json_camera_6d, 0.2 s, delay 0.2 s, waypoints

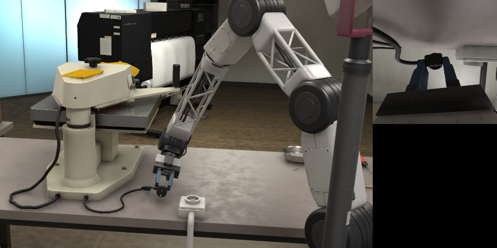R -81 213 1719, -16 77 -62, 97 23 3, 33. Camera 731, 3 -96 -27
{"arm": {"position": [-0.081, 0.213, 1.719], "rotation": [-0.162, 0.601, 0.783, 0.974, 0.226, 0.029], "gripper": 0.033}}

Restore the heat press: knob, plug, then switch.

{"arm": {"position": [-0.051, 0.178, 1.684], "rotation": [-0.509, 0.207, 0.835, 0.802, 0.466, 0.373], "gripper": 0.020}}
